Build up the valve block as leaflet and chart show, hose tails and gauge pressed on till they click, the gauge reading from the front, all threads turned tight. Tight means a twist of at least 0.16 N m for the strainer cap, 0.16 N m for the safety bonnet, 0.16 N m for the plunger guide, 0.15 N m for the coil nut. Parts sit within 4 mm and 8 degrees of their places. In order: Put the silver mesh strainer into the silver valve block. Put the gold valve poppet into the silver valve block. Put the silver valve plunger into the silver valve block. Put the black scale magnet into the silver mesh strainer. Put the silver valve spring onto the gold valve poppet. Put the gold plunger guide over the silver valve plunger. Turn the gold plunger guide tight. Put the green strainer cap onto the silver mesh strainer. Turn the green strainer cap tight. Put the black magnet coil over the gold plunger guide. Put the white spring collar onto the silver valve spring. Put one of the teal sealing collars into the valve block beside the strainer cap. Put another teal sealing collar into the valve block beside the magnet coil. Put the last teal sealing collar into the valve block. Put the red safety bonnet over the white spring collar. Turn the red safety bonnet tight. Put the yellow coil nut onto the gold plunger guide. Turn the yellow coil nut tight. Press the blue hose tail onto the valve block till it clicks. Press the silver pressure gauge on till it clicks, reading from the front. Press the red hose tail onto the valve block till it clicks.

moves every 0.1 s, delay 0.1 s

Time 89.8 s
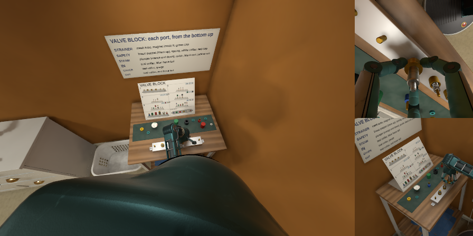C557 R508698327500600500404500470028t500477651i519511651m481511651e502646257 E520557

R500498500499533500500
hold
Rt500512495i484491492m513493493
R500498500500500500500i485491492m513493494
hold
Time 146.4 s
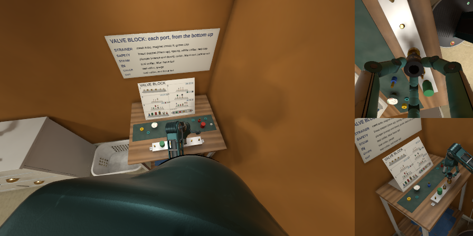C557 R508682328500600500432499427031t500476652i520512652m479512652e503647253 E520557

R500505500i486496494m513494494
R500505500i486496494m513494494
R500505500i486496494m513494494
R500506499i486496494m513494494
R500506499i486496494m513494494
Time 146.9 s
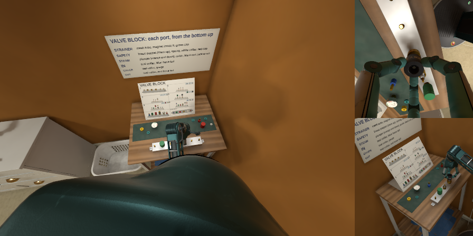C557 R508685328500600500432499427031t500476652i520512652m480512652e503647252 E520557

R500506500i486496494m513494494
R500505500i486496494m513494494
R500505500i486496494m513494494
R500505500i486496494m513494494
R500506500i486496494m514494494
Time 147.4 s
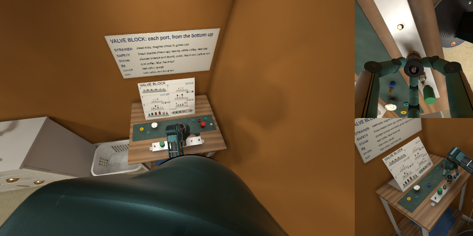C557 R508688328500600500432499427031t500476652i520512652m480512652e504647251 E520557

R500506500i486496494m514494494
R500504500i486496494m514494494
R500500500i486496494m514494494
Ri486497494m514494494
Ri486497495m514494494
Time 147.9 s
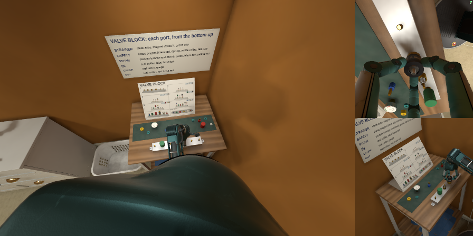C557 R508689328500600500432500427031t500476652i520512652m480512652e504647251 E520557

Ri486497495m514494494
Ri486497495m514494494
Ri486497494m514494494
Ri487496495m513494494
Rt500504499i493498498m507497498
Rt500499500i500500501m500500501
Ri501500500m499500500
Rt500499500i501501500m499501500
Rt500498500i502501499m498501499
Rt500497500i503502500m497502500
Rt500495500i504503500m495503500
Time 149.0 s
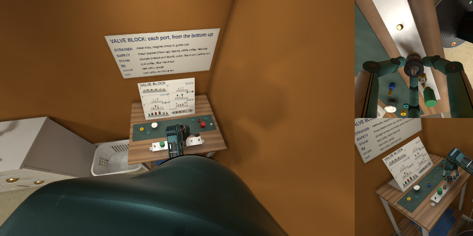C557 R508689328500600500432499427036t500473652i523513652m477513652e504647251 E520557

Rm496502500
hold
hold
R500498500
R500495500
R500488500
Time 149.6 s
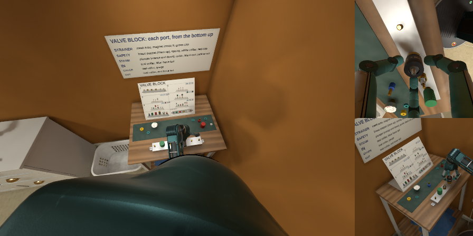C557 R508689328500600500432499427045t500469652i527515652m473516652e504647251 E520557

R500480500i501500500
R500479500
R500485500
R500493500
hold
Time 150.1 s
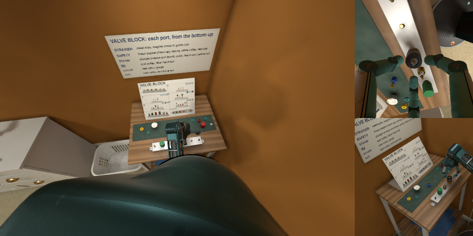C557 R508681328500600500432500427046t500469652i527516652m473516652e503647253 E520557

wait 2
Rt500496501i503502501m497502501
Rt500483504i515508504m485509504
Rt500465504i531518504m469518504
Rt500457500i539522500m461522500
Rt500465496i532518496m468518496
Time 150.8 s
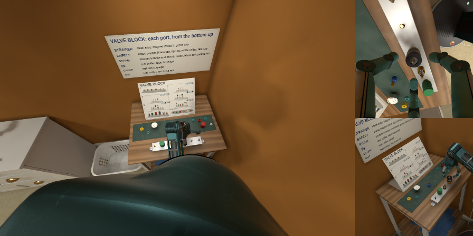C557 R508681328500600500432499427066t500458655i536521655m464521655e503647254 E520557

hold
Rt500492498
hold
hold
R500499500t500501500
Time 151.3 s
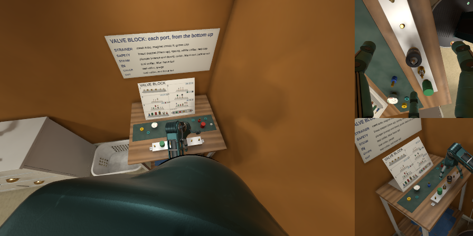C557 R508681328500600500432499427148t500416653i573542653m427542653e503647254 E520557

R501493502t500511500i495497500m505497500
R501487506500502500500t500512500i490494500m510494500
R502485514500507500500t500510500m510494500
R504486523501511500500t500507499i491495499m509495499
R507492530501515500500t500505499i491495499m509495499
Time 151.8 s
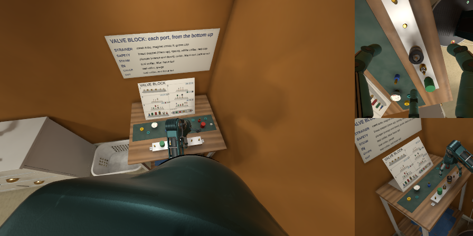C557 R509677330499600500429500429130t500427653i564537653m436537653e503646258 E520557

R509497533501518500500t500504500i491495500m510494500
R511500533501519499500t500505500i490494500m511494500
R512500531501518499500t500507500i489494500m511494500
R513499529501518500500t500508500i490494500m510494500
R514499528501519500500t500508500i490494500m511494500
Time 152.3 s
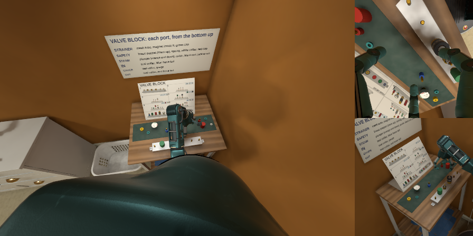C557 R514675346500600501411501454102t500436652i550529652m451528652e502641276 E520557

R516500526501519499500t500508500i490494497m511494495
R516500524501518499500t500509500i490494493m510494491
R518500522501518500500t500509500i490494489m510494486
R519499520501519500500t500511498i489494487m510494489
R521500518501519499500t500512493i490494491m510494493
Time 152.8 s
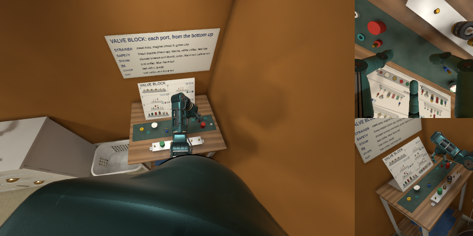C557 R522675359501600502401501485067t500450653i533519646m468518643e504633291 E520557

R521500517501518499500t500512489i491495495m509495497
R523500515501518499500t500512486i492495498
R524499513501518499500t500511490i495497499m504498499
R526499511501515499500t500508495m502499500
R527499509501512499500t500506499
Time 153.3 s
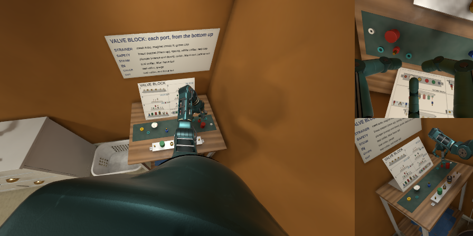C557 R532675367503600503401502515037t500468639i521512636m479512636e509623303 E520557

R528500507501508500500t500505500
R528500505t500505500
R530500503500501500500t500498499i497498499m503498499
R532499502t500499498i494497497m506497497
R533500501t500501500i499499500m501499500
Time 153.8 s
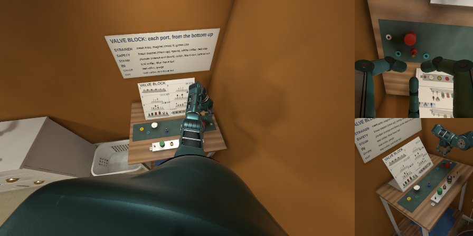C557 R548675371504600503405502531028t500477636i519511636m481511636e517615309 E520557

R534500499t500505499i498499498m503498498
R534500497t500503501i503502502m497502502
R533499495t500501501
R526499495
R518500496
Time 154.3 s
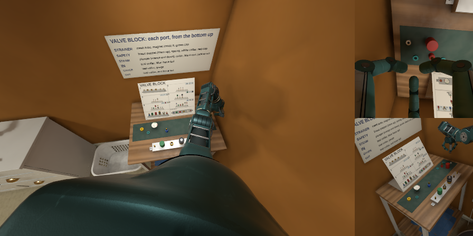C557 R565675370503600503405502531025t500479636i518510636m483510636e526610311 E520557

R509501498
R503502499
hold
hold
hold
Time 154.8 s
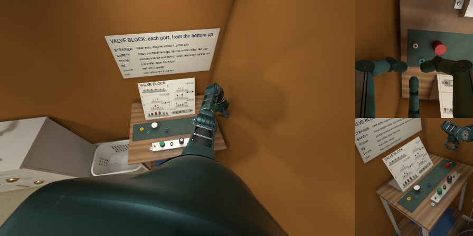C557 R570675369504600503405502531026t500478636i519511636m481511637e529609311 E520557

hold
R500504500e500503500
R500511500e500510500
R500518500e500517501
R500524500e500520501
R500526501e500519501
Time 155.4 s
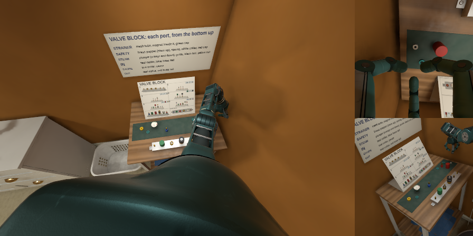C557 R570676369504600503405503531026t500478636i519511636m481511637e529609311 E520557

R500524500e500520501
R500521500e500520500
R500520500e500520500
R500520500e500520500
R501519500e500520500
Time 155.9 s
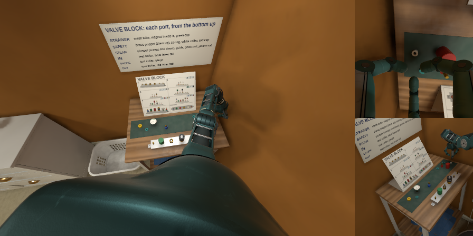C557 R570677369504600503405503531026t500478636i519511636m481511637e529609311 E520557

R500519500e500521500
R500520500e500521500
R500520500e500521500
R500518500e500522500
R500511500e500521499
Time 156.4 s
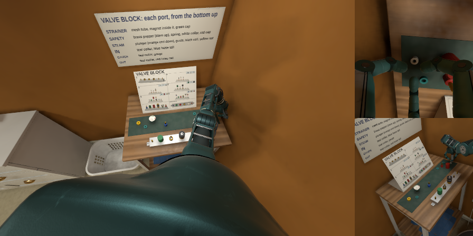C557 R570677369504600503405503531026t500478636i519511636m481511637e529609311 E520557

hold
hold
R500500500
hold
hold
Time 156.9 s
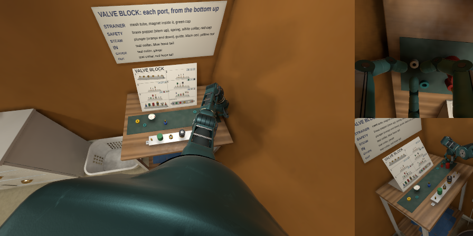C557 R570675369504600503405503531026t500478636i519511636m481511637e529609311 E520557

R500503500
R500506500
R500511499
R500514500t500503500i498499500m503498500
R500513500t500506500i496498500m505497500
